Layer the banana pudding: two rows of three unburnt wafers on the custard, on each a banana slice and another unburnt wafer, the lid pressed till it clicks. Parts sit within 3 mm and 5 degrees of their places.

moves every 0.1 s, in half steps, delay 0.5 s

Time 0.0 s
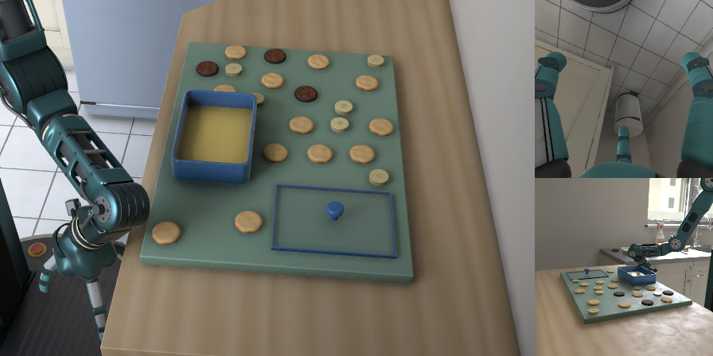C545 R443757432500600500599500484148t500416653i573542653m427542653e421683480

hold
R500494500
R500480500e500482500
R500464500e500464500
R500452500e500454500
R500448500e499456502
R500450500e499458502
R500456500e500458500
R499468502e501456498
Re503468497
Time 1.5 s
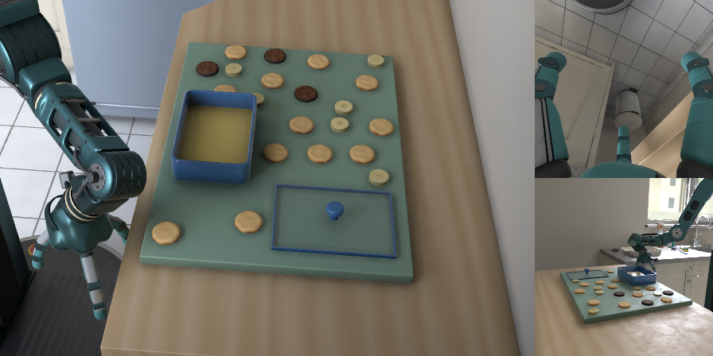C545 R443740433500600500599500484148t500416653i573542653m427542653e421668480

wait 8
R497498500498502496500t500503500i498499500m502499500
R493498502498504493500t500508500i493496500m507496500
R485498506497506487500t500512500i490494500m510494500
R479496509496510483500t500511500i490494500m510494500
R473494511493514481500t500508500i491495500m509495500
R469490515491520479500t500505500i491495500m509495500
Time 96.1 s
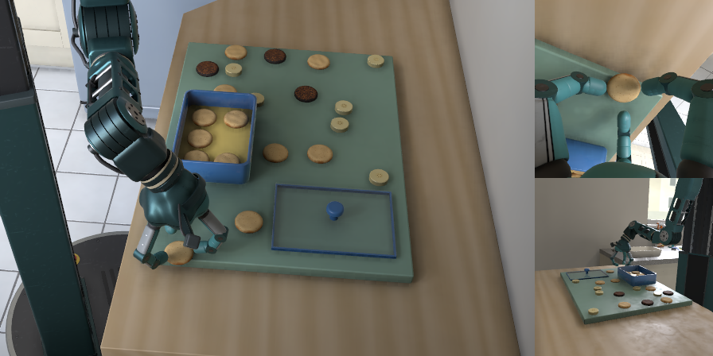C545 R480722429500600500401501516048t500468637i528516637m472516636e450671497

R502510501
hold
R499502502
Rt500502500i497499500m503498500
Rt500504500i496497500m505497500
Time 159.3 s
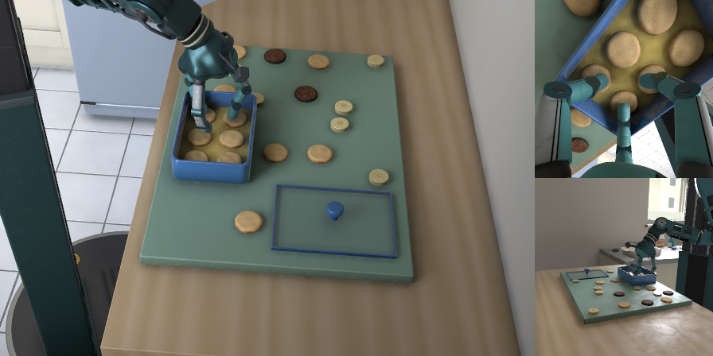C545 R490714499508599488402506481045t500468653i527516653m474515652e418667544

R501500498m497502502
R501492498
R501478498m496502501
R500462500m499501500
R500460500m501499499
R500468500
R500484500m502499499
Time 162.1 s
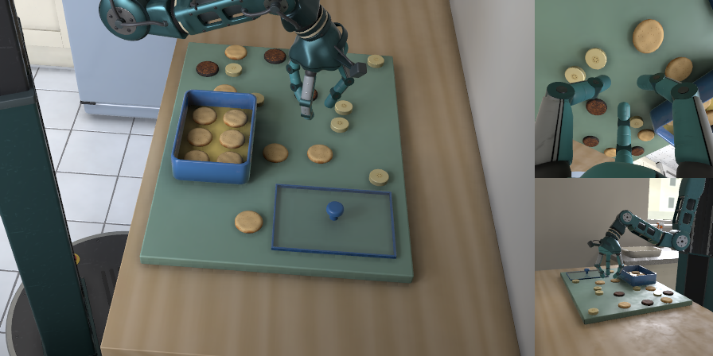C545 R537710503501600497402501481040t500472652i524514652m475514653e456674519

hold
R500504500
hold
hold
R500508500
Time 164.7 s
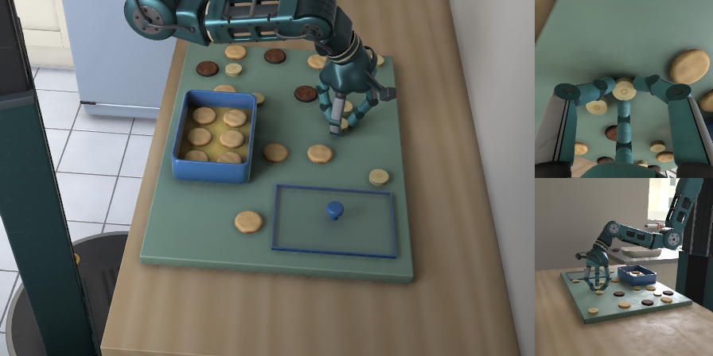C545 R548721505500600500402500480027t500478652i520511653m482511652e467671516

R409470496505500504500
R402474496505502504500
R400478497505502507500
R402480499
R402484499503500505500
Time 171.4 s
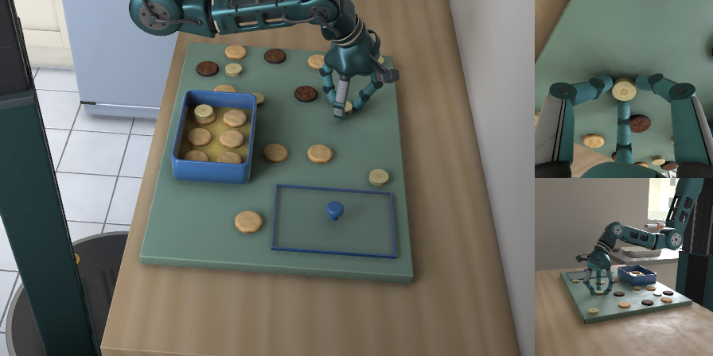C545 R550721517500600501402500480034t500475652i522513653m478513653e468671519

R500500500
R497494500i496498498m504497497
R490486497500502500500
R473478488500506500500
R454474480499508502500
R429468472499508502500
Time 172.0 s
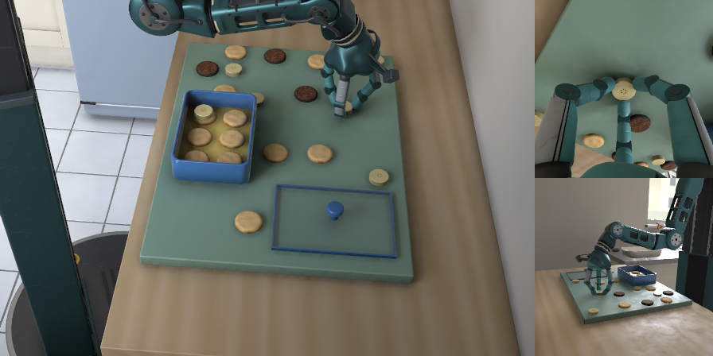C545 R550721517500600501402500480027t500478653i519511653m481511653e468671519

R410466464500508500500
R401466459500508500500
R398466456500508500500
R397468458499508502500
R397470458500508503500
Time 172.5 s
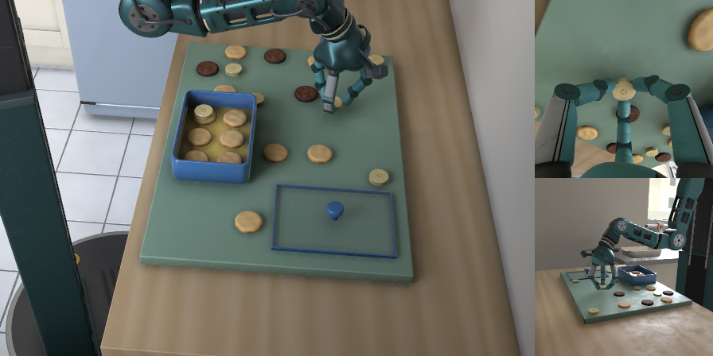C545 R544716514500600500401500484026t500478652i519511653m481511652e464672519

R397472458500508503500
R397474455499508502500
R394482455499508502500
R398490456499510502500
R416508466500510503500
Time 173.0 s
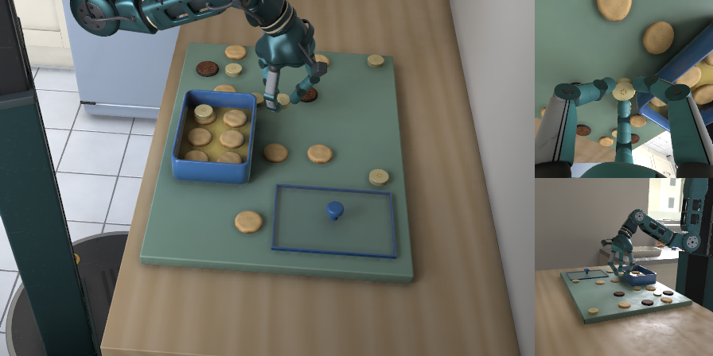C545 R518707503501600500400501491026t500479652i519511652m482511652e444674522

R438522474500508503500
R466528484
R488524493499502502500
R497516497
hold
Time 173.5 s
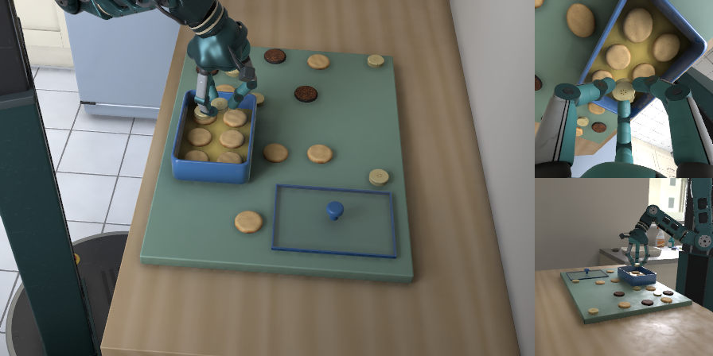C545 R493702493501600500400501499026t500479652i519511652m482511652e432672534

hold
hold
R502510501i496497498m503498499
R502522501
R502530501
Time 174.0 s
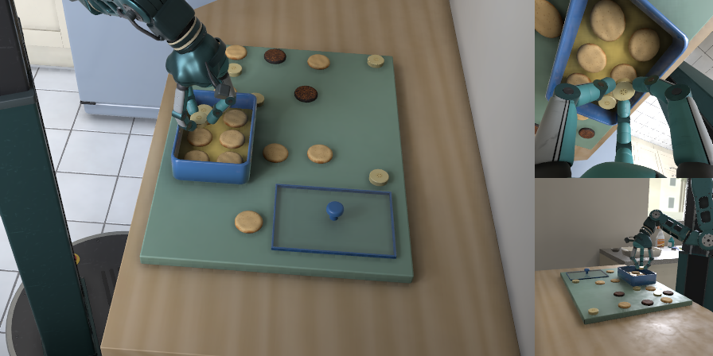C545 R485708490500600500400500503026t500479652i519511652m482511652e431671541

R500530500
R500524500
R500514500t500502499i498498499m503498499
R500506500t500501500i499499500m501499500
Rt500499500i501500500m499500500
Rt500498500i501501500m499501500
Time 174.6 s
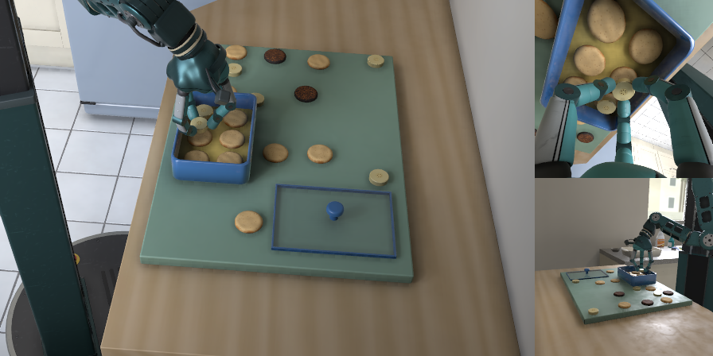C545 R485711490499600500400499503026t500479652i518511652m481511652e430671542

Rt500498500i502501500m498501500
Rt500497500i502501500m498501500
Rt500498500
hold
R500498500m499501500
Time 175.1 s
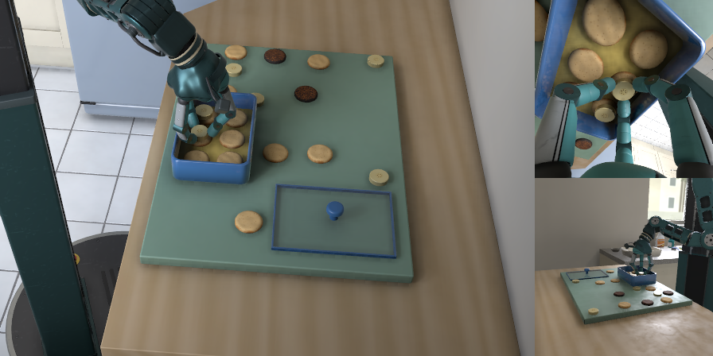C545 R485715490500600500400500503027t500478652i519511653m481511653e430670543

R500490500
R503480500500502500500
R513464497
R529452493500504500500i501500500
R558456484500506500500
R587468477500508500500
R606484474500506500500
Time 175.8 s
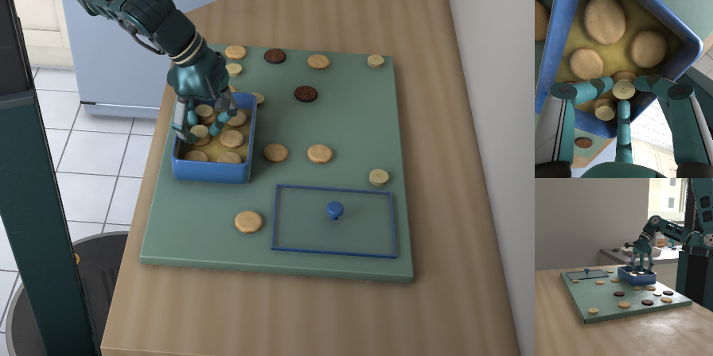C545 R485714490499600500400499503033t500475652i521512653m478513653e430670543

R610498475501506498500
R609510476501506498500
R609514476498506499500t500497500i502501500m498501500
R607516475498506499500i503501500
R607518475500506497500m498501500
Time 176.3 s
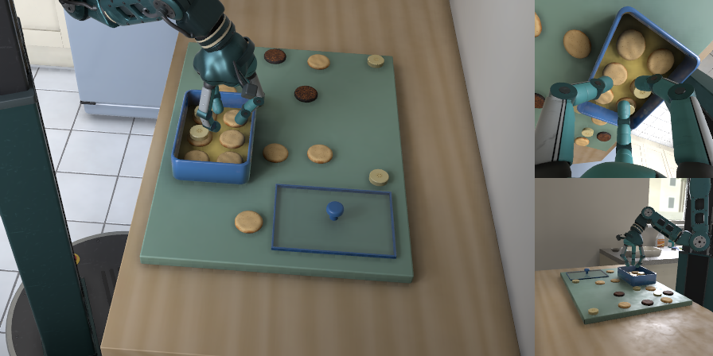C545 R499704486500600500400500508034t500475652i522513653m478513653e436673531

R606520474501506498500
R606522474500506500500
R606524474498506499500
R602524476498506499500
R585524480500506497500
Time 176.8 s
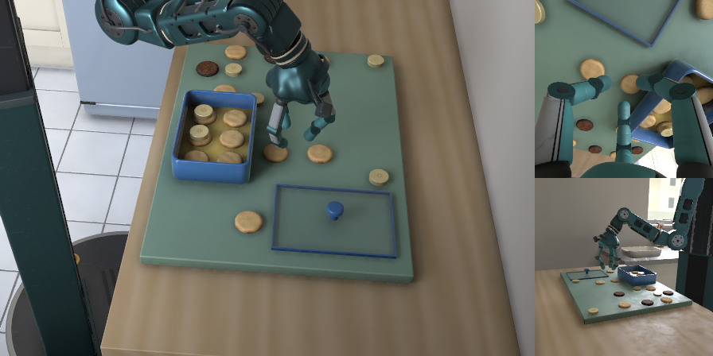C545 R527707480499600500401499513038t500472652i524514653m477514653e455673515

R567524483500506497500
R540524489
R518520494498504499500
R504512498
hold
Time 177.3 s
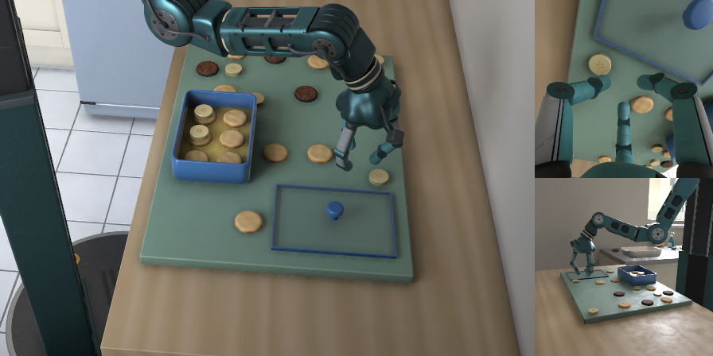C545 R554713473499600501402498518039t500472652i524514653m476514653e477667506

hold
R500508500
R501516498
R500520500
R500516500
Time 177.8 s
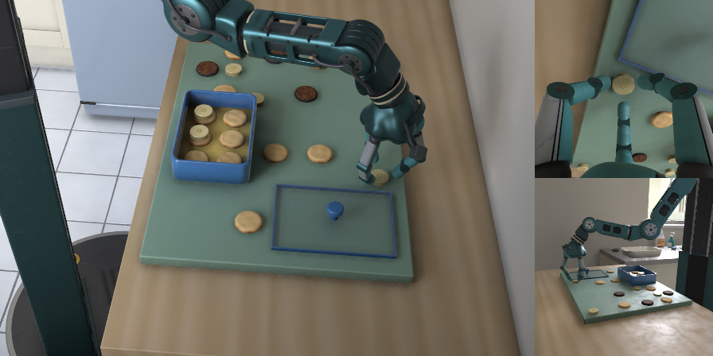C545 R562717471499600500402499522039t500472652i524514653m476514653e485662503

hold
hold
Rt500503500i497498500m503498500
Rt500505500i495497500m505497500
hold
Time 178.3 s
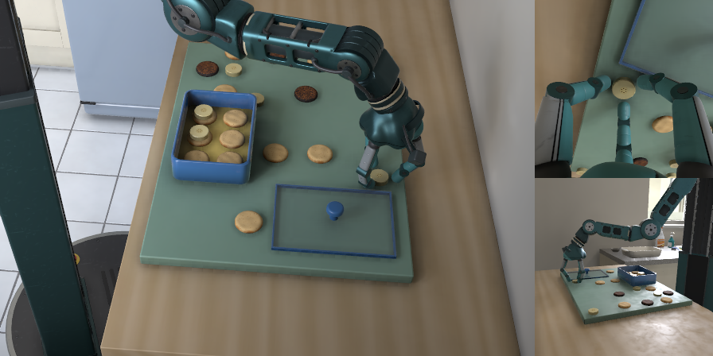C545 R562720471500600500402499521039t500472652i524514653m476514653e485662503

Rt500505500i495497500m505497500
Rt500505500i495497500m505497500
Rt500500501i498499500m503498500
Rt500503498i495497497m505497497
Rt500503498m505497497
hold
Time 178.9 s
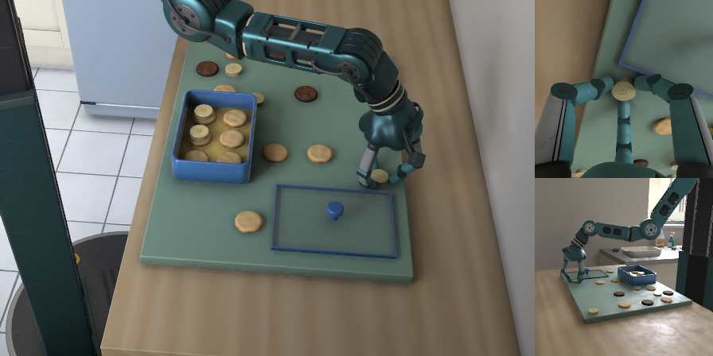C545 R562721471500600500402500521031t500476652i521512653m479512653e485662503

R500494500i496498498
R496484502
R483472501499502502500i497498499
R465462502497502503500
R438462503497502503500
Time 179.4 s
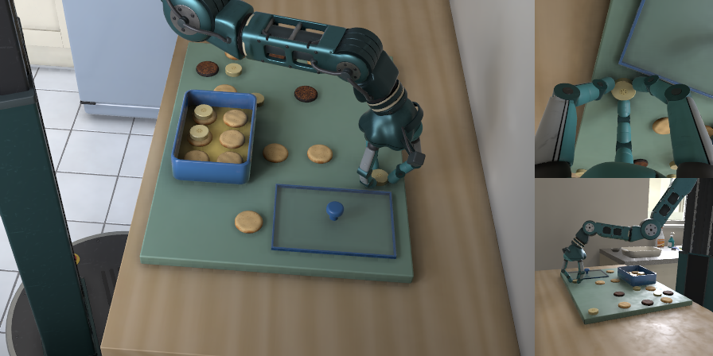C545 R562721472500600500402500521027t500478652i519511652m481511653e485662503

R414466506496504505500
R400472507496504505500
R395476506496502505500
R394482505497502503500
R393484506496502505500
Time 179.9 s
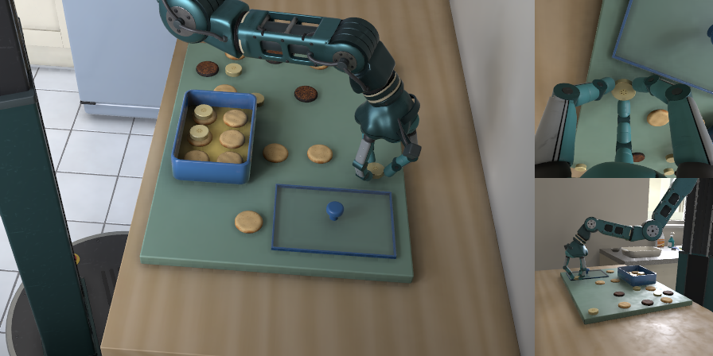C545 R558716472499600499403499522027t500478652i519511652m482511653e482664504

R393484506498504506500
R394486505498504506500
R394488505
R393490506496502505500
R393492506496502505500
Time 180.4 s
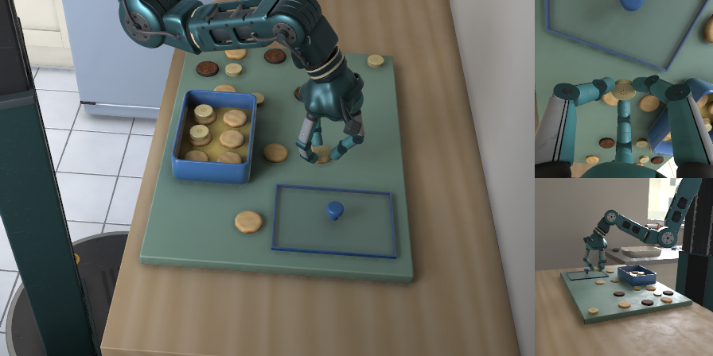C545 R534709473497600496403498525026t500478652i519511652m482511652e464672511

R397496507498502506500
R411502506498504506500
R431508505496504505500
R459514502496502505500
R480516502
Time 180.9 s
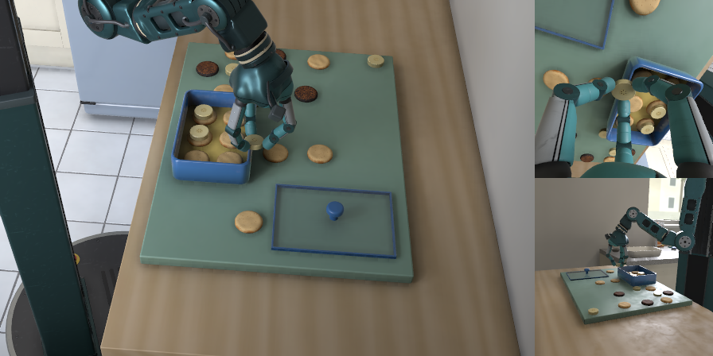C545 R506705475494600494404496528026t500478652i519511652m482511652e446674521

R493512499
hold
R501500498499502502500
hold
R500500500500500500500
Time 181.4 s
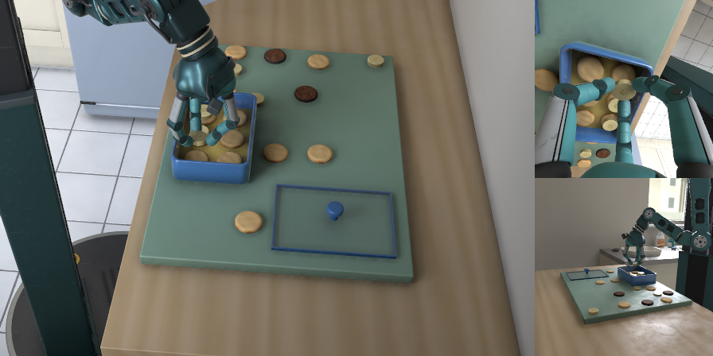C545 R485706476490599491405493530026t500478652i519511652m482511652e435673534

R500500500
hold
hold
R502510501
R502520501
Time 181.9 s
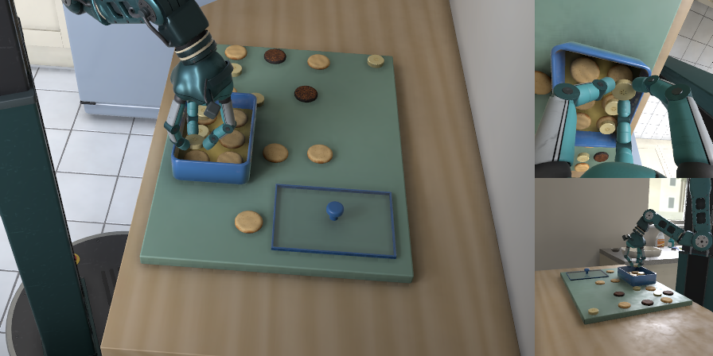C545 R484707476489599490405492531026t500478652i519511652m482511652e434673534

R500528503
R499530502
R500524500i497497499m503498499
R500514500t500502499i498498499m502498499
R500506500t500501500i499499500m501499500
Rt500499500i501500500m499500500
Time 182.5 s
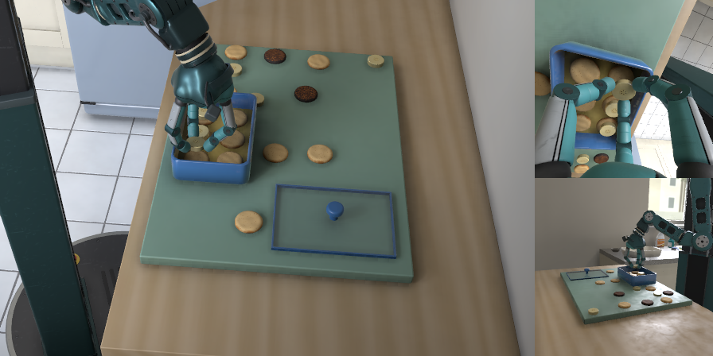C545 R484709476489599491405492531026t500478652i519511652m482511652e434673535

Rt500498500i501501500m499501500
Rt500498500i502501500m498501500
Rt500498500i502501500
Rt500499500
Rm498501500
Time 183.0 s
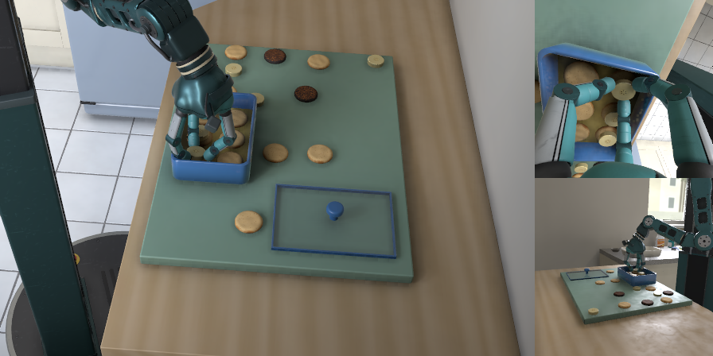C545 R484714476489599491405492531026t500478652i519511652m482511653e433672536

Ri501501500
R500492500t500499500
R500480500
R500460500
R503440500
R512420502
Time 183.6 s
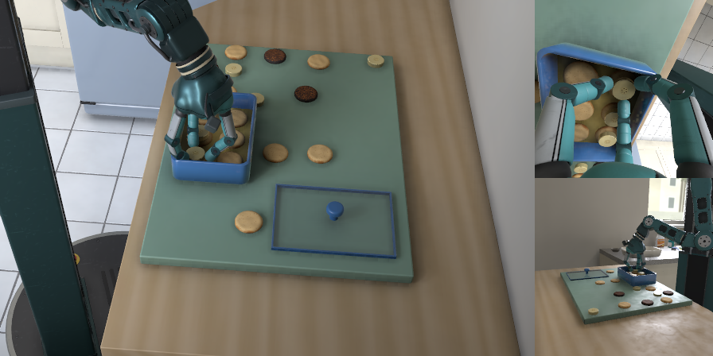C545 R484714476489599491405492531032t500475652i521512653m479512653e433672536

R525408508
R549416520
R570434532
R579458546502492501500
R577478554503482500500
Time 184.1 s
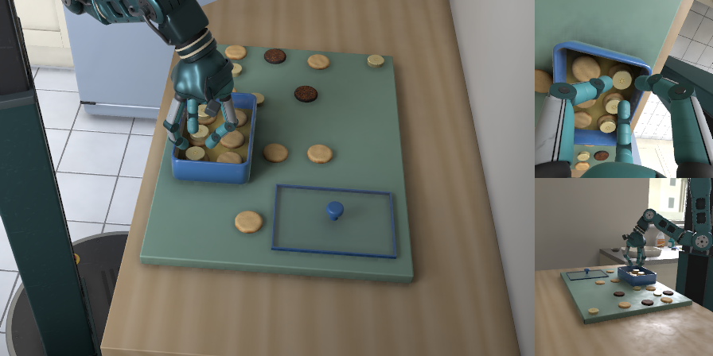C545 R484705477489599490405493531034t500474652i522513653m478513653e434673534

R560496556506472500500
R543502549506466500500
R528506544504464498500
R521508541505462497500
R516510540507462498500
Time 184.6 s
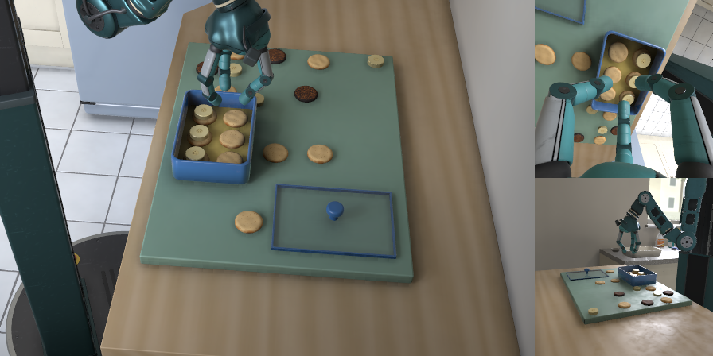C545 R500688484489599490404492527034t500474652i522513653m478513653e447674521

R512510539506462500500t500497500i503501500m498501500
R509512539506462500500
R505514538506462500500t500498500m498501500
R503514537504464498500
R500516537504464498500
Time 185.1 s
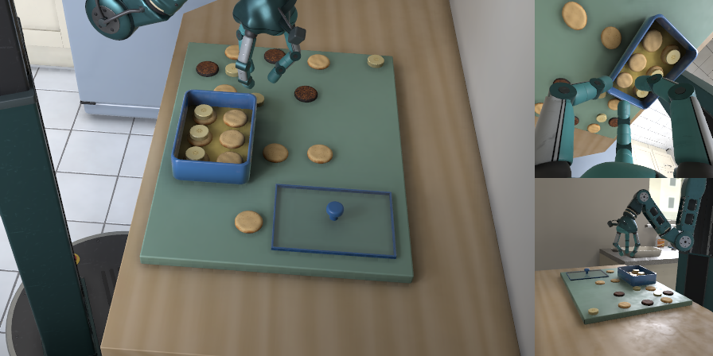C545 R509689496493599491400493496034t500474652i522513653m478513653e451674519

R499518536507464498500
R496520533507462498500
R494522532506462500500
R494526532506462500500
R493532530506464500500
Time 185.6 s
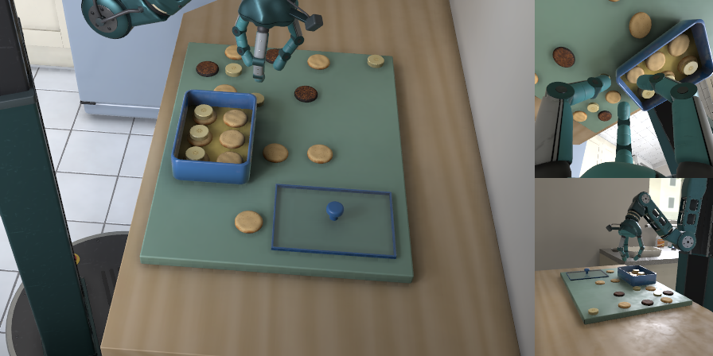C545 R511692506496600493407494463039t500472652i524514653m476514653e449674520

R492538528504464498500
R493548523504462498500
R495558519506464500500
R497562510504472498500
R498560506503482500500
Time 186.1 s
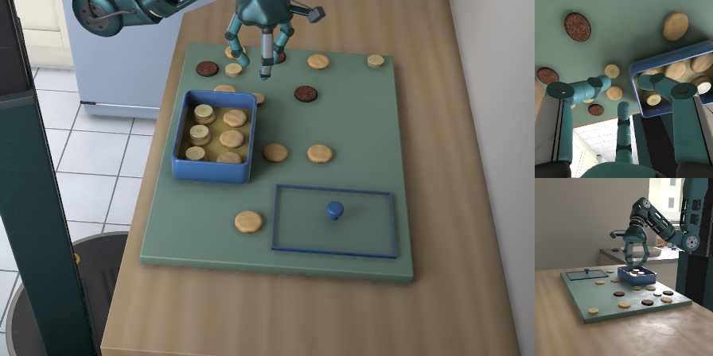C545 R510698515499600497425497434040t500472652i525514653m476514653e445674522

R499546502
R500528500
R500514500
hold
R500500500
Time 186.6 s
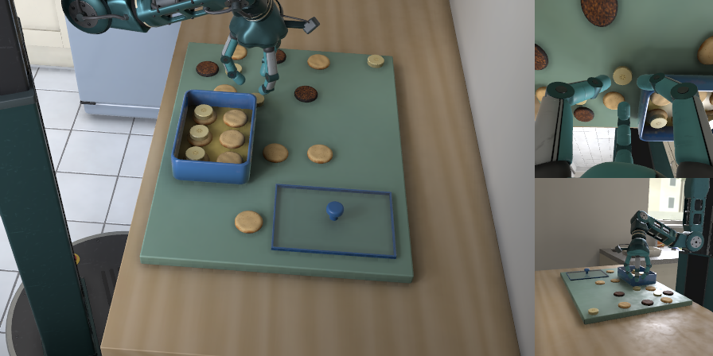C545 R509712520500600500448500415040t500472652i525514653m476514653e440674523

hold
R500500500
R502508501
R502516501
R502518501
R500514500
R500508500
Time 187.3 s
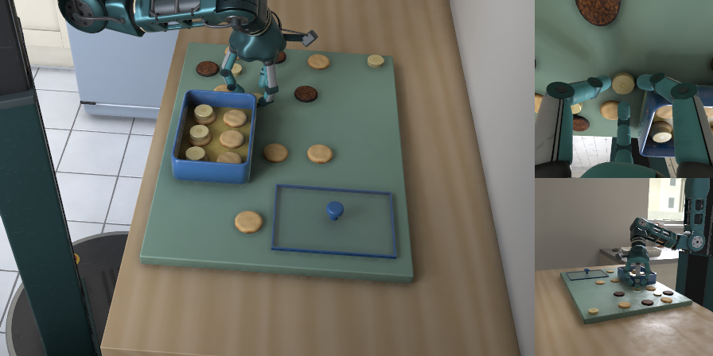C545 R509717520500600500449500414040t500472652i525514653m476514653e438674524

hold
hold
Rt500502500i497498500m503498500
Rt500505500i495497500m505497500
hold
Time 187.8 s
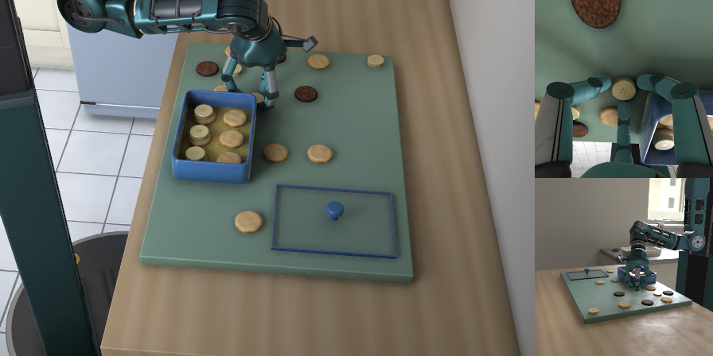C545 R509721520500600500449500414040t500472652i525514653m476514653e438674524

Rt500505500i495497500m505497500
Rt500505500i495497500m505497500
Rt500505500i498499500m503498500
Rt500502499i496497498m505497498
Rt500502498i495497497m505497497
R500500500
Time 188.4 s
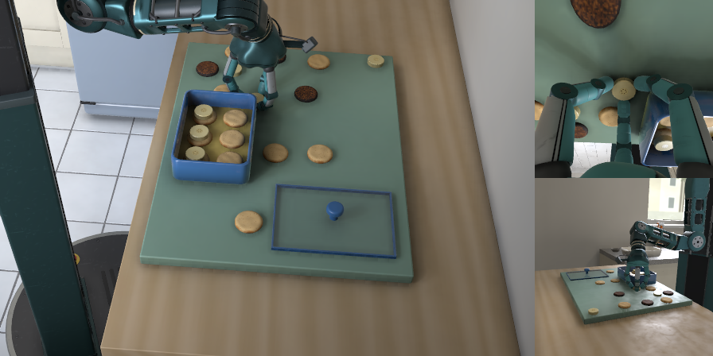C545 R509721520500600500449500414030t500476652i520512653m480512653e438674524

R500494500
R500486500t500503499i496498498
R500470500
R500452500
R500432497501502498500
R498422490501506498500
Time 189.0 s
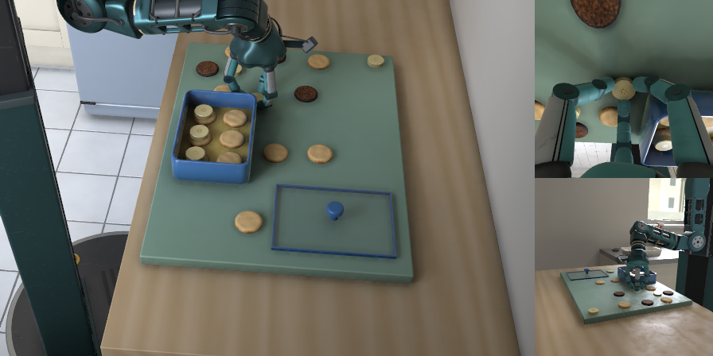C545 R509721520500600500449500414027t500477652i519511652m482510653e438674524

R485432472505514497500
R473454451508522494500
R466484440511526493500
R466508440511528493500
R471524447509524492500
